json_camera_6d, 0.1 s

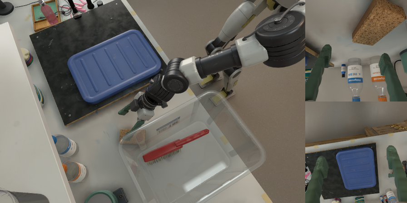R 126 -479 639, 4 40 91, 49 79 -37, 124. L -112 94 829, -58 55 60, 23 81 -54, 102. Camera 839, -4 -40 -91
{"right": {"position": [0.126, -0.479, 0.639], "rotation": [0.873, -0.458, 0.167, 0.486, 0.792, -0.368], "gripper": 0.124}, "left": {"position": [-0.112, 0.094, 0.829], "rotation": [0.784, 0.176, 0.595, 0.225, 0.813, -0.537], "gripper": 0.102}}

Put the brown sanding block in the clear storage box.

{"right": {"position": [0.126, -0.479, 0.639], "rotation": [0.873, -0.458, 0.168, 0.486, 0.792, -0.369], "gripper": 0.124}, "left": {"position": [-0.102, 0.108, 0.826], "rotation": [0.812, 0.132, 0.569, 0.279, 0.768, -0.577], "gripper": 0.083}}
